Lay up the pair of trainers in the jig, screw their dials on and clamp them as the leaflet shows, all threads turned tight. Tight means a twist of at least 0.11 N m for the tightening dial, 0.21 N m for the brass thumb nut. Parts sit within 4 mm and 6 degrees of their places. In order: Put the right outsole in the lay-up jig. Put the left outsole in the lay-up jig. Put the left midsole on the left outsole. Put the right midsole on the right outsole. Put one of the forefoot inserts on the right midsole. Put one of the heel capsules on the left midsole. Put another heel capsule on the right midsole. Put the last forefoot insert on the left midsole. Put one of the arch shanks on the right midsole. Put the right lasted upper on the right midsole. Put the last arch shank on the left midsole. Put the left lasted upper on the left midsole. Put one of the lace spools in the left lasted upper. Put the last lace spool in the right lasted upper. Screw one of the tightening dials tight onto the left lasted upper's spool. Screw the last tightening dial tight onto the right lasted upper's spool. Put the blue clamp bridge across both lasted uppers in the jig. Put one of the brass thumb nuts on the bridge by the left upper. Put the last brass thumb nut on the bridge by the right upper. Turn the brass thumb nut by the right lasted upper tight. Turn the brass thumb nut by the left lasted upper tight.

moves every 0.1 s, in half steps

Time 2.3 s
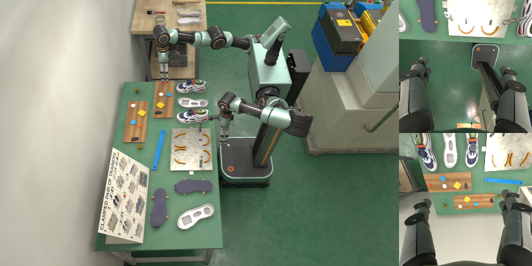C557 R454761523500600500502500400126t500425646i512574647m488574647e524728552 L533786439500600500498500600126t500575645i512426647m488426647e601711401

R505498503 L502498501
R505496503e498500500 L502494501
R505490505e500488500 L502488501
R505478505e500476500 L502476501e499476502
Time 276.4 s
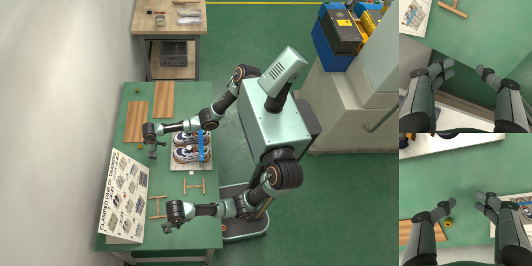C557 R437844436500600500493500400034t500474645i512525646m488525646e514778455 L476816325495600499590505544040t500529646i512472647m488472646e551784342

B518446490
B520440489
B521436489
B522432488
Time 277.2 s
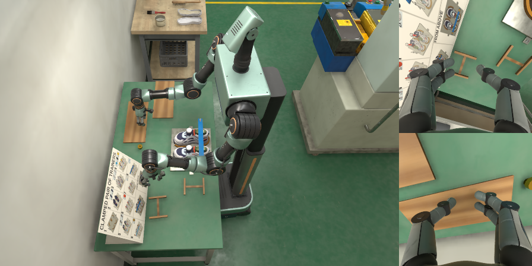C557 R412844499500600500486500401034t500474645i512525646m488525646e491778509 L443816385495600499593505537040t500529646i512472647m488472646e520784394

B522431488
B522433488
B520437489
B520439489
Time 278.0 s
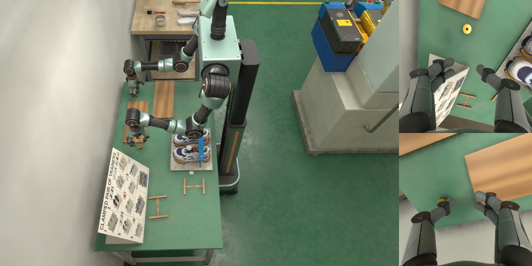C557 R394844556500600500480500402034t500474645i512525646m488525646e474778560 L417816440495600499595505531040t500529646i512472647m488472646e496785444

B510471495
B508478496
B505486497
B502493499
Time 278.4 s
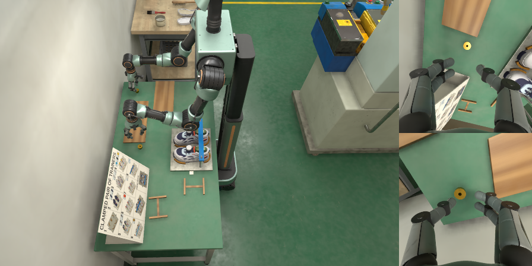C557 R391844567500600500479500402034t500474645i512525646m488525646e470778571 L413816451495600499595505530040t500529646i512472647m488472646e491785454

hold
hold
hold
hold
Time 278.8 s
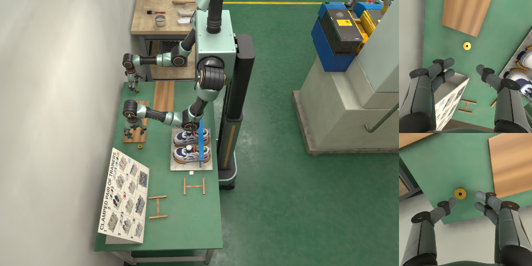C557 R391844567500600500479500402034t500474645i512525646m488525646e470778571 L413816451495600500595505530040t500529646i512472647m488472646e491785455

hold
hold
hold
hold
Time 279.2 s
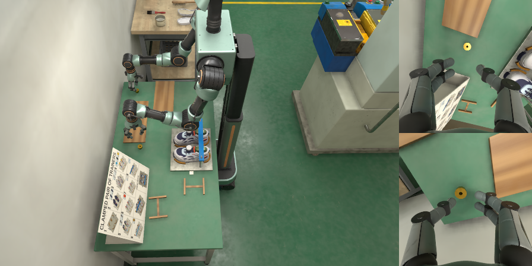C557 R390844567500600500479500402034t500474645i512525646m488525646e470778571 L413816451495600500595505530040t500529646i512472647m488472646e491784455

hold
hold
R503510512500502500500t500497500i500503500m500503500 L501532504500500498500
R505520519 L499570506
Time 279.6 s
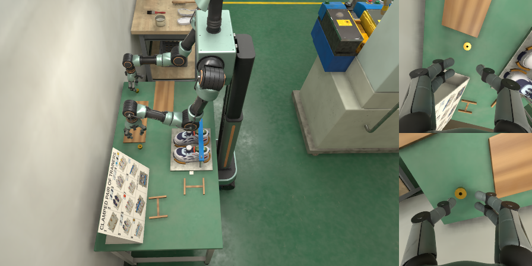C557 R391844568500600500478500402035t500473645i512525646m488525646e470778572 L413818451495600500595505530040t500529646i512472647m488472646e491785455

R504514517500502500500 L498606511501502496500
R503504505 L498616511501502494500
Rm500501500 L500602508
L499578506500500498500
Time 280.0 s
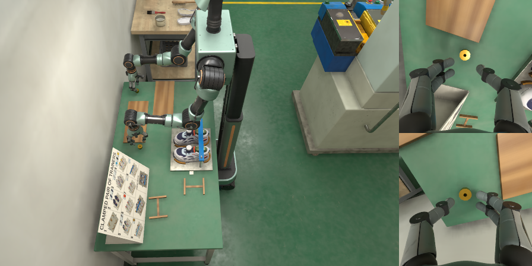C557 R391847570500600500477500403039t500471645i512528646m488527646e470778573 L412841453500600500596500529040t500529646i512472647m488472646e492785456

L501542504
hold
hold
hold
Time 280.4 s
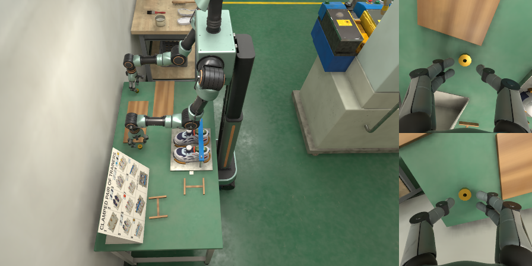C557 R391847570500600500477500403040t500471645i512528646m488528646e470778573 L412846454500600500596500529040t500529646i512472647m488472646e492785457

hold
hold
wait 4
R503520503 L502520501500502500500
R501542506 L502544501
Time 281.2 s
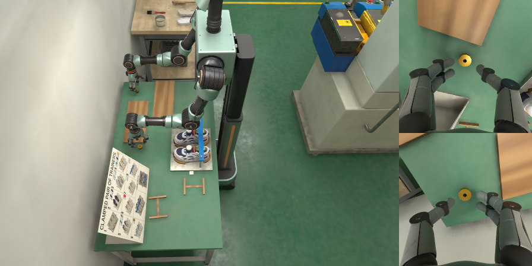C557 R391848570500600500477500403040t500471645i512528646m488528646e470778573 L412848454500600500596500529040t500529646i512472647m488472646e492785457

R501544506 L502546501
R500534502 L500534500
R502518501 L500518500
R504504499
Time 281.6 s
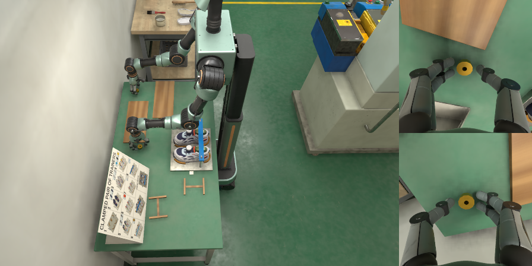C557 R391856571500600500477500403040t500471645i512528646m488528646e468776573 L412856454500600500596500529040t500529646i512472647m488472646e491784457

hold
R504498499
hold
hold
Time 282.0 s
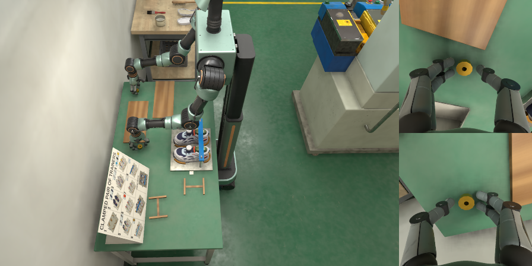C557 R391856571500600500477500403040t500471645i512528646m488528646e468777573 L412856454500600500596500529040t500529646i512472647m488472646e491784457

L502498500
hold
hold
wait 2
R504496501
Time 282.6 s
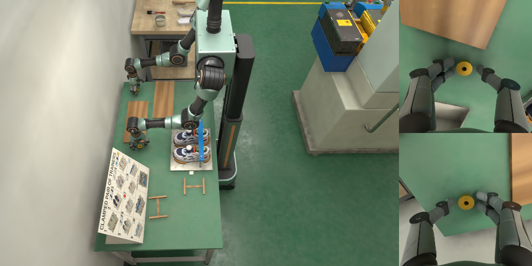C557 R391856571500600500477500403040t500471645i512528646m488528646e468777573 L412856454500600500596500529040t500529646i512472647m488472646e491784457

hold
hold
hold
Rt500504500i500495500m500495500 Lt500494500i500505500m500504500
hold
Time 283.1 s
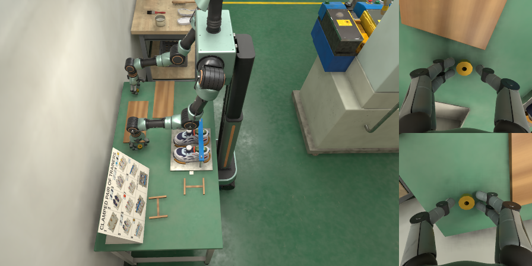C557 R391856571500600500477500403036t500473645i512526646m488526646e469777573 L412856454500600500596500529036t500526646i512474647m488473646e491784457

R502498500 Lt500494500i500505500m500504500
Rt500504500i500495500m500496500 Lt500494500i500505500m500504500
R502498500t500504500i500495500m500496500 Lt500494500i500505500m500504500
Rm500496500 Lt500494500i500505500m500504500
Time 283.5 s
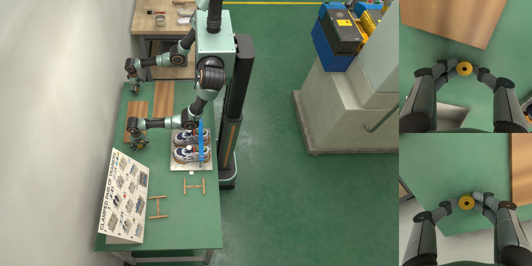C557 R391856571500600500477500403026t500477645i512520646m488521646e469777573 L412856454500600500596500529025t500520646i512479647m488478646e491784457

Rt500504500i500495500m500496500 Lt500499500i500501500m500504501
Rt500504500i500495500m500495500 Lm500504500
Rt500499500i500495500m500501500 Lm500505500
Rt500503499i500497499m500497499 Lt500499499m500506499
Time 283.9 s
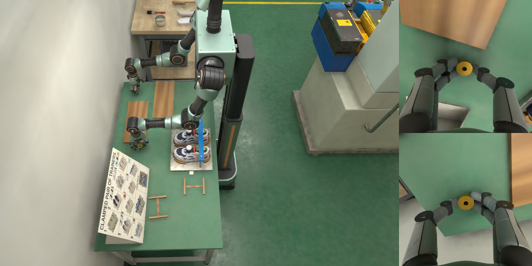C557 R391856571500600500477500403023t500478645i512517647m488520647e468777573 L412856454500600500596500529023t500520646i512478647m488482647e491784457

Rt500509497i500494498m500494498 Lt500496498i500503499m500501499
Rt500512496i500494497m500492497 Lt500491497i500506498m500504498
Rt500508497i500496498m500494498 Lt500486495i500509497m500507497
Rt500508498i500494498m500493498 Li500509497m500508497
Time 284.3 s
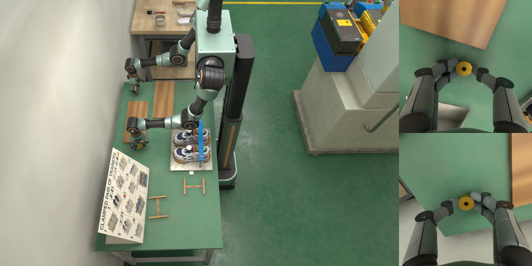C557 R391856571500600500477500403020t500480645i512517646m488519646e468777573 L412856454500600500596500529020t500518645i512479647m488482646e491784457

Lt500489496i500510497
hold
hold
R502478500 L496472499
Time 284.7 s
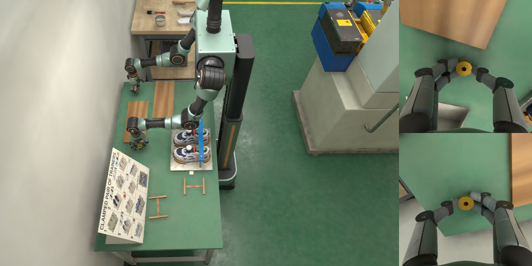C557 R391856571500600500477500403020t500480645i512516646m488519646e469777573 L412856454500600500596500529020t500518645i512479647m488482646e491784457

R500456498 L487444497
R497436497 L469422491
R497430495 L454414487
R494438493t500509497m500492498 L442410483t500487495i500511496m500510497
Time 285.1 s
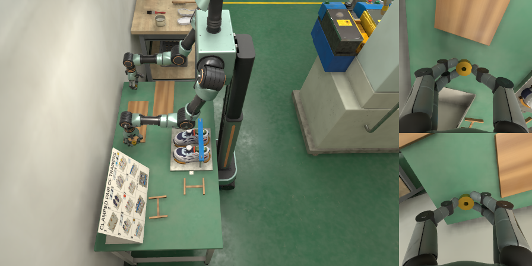C557 R390843570500600500477500403020t500480645i512516646m488519646e470778573 L404840452500600500596500529020t500518645i512479647m488482646e486783456

R494456493t500511496i500493497m500491497 L445416484
R497474497t500512495i500492497m500490497 L454430487
L467448491i500511497
L485470496
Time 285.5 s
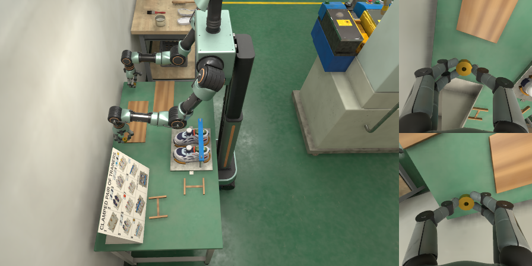C557 R389839569500600500477500403020t500481645i512516646m488519646e470777573 L395827449500600500596500529020t500517645i512479646m488483646e475777453

hold
hold
hold
hold
hold
